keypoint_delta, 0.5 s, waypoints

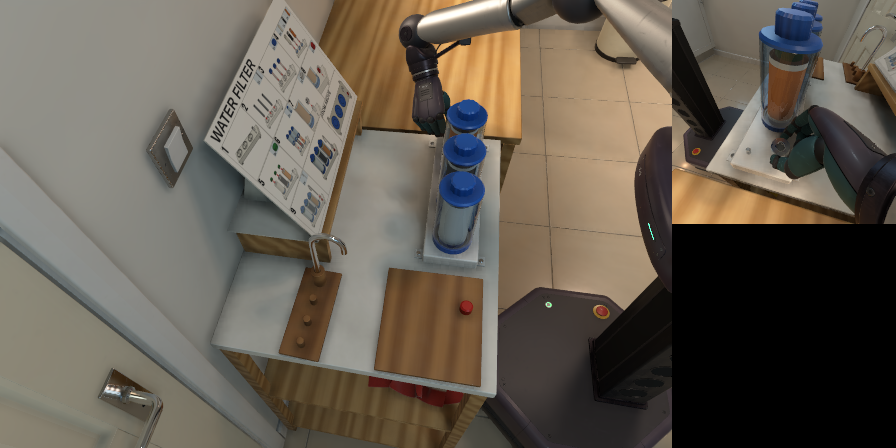R 194 805 800, 45 88 -13, -27 -1 -96, 13, tips 18 26 125, 16 66 125, 6 44 67, -10 41 59, -21 40 54. Base. Camera 868, -8 82 57, 100 9 0

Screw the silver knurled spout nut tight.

R500499501497500487504501512t501542480i507461479m500500497r499502497l500501498 B500500500
